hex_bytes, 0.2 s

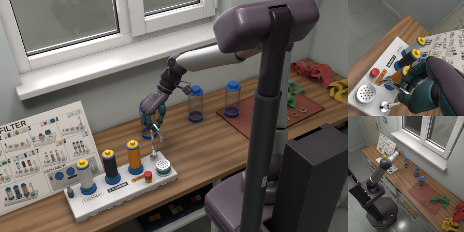R -101 846 1046, 0 100 -1, -85 -1 -53, 4, tips 15 36 124, 23 56 125, 4 55 126, -10 43 56, -22 42 51. Base. Camera 1868, -2 61 79, 100 4 0

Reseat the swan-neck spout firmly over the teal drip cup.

80180580E800800800FFF800800800800800800800800800800800800800800800800800800
